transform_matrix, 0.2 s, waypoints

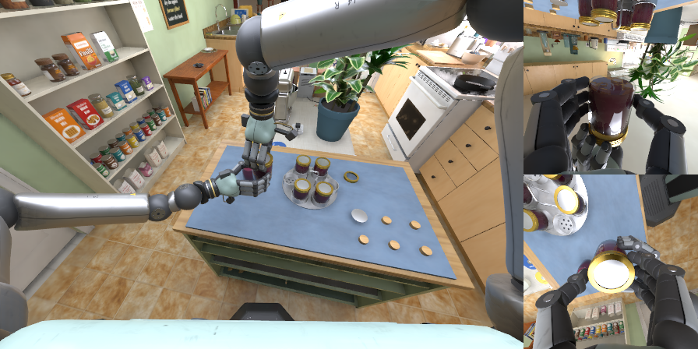R 529 4 1179, 1 -1 -100, -90 43 -1, 60, tips 0 -39 144, 23 32 147, 0 39 147, -23 32 147. L 527 10 1117, 44 -90 -2, 90 44 1, 60, tips 0 39 145, 23 -38 146, 0 -38 147, -23 -38 147. Base. Camera 135 2 1543, 67 1 -74, 1 -100 0
right matrix: -0.428 -0.904 0.009 0.529 -0.904 0.428 -0.007 0.004 0.003 -0.012 -1.000 1.179; gripper: 0.060; thumb: 0.000 -0.039 0.144; index: 0.023 0.032 0.147; middle: 0.000 0.039 0.147; ring: -0.023 0.032 0.147
left matrix: 0.003 0.898 0.439 0.527 0.022 0.439 -0.898 0.010 -1.000 0.012 -0.018 1.117; gripper: 0.060; thumb: 0.000 0.039 0.145; index: 0.023 -0.038 0.146; middle: 0.000 -0.038 0.147; ring: -0.023 -0.038 0.147
base: 0.000 0.000 0.000

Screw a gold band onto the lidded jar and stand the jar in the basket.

right matrix: -0.812 -0.583 0.004 0.527 -0.583 0.812 -0.012 0.004 0.004 -0.012 -1.000 1.178; gripper: 0.045; thumb: 0.000 -0.011 0.137; index: 0.023 0.016 0.144; middle: 0.000 0.024 0.144; ring: -0.023 0.017 0.143
left matrix: 0.006 0.898 0.441 0.527 0.019 0.441 -0.898 0.011 -1.000 0.014 -0.014 1.119; gripper: 0.045; thumb: 0.000 0.020 0.141; index: 0.023 -0.027 0.145; middle: 0.000 -0.026 0.145; ring: -0.023 -0.026 0.145
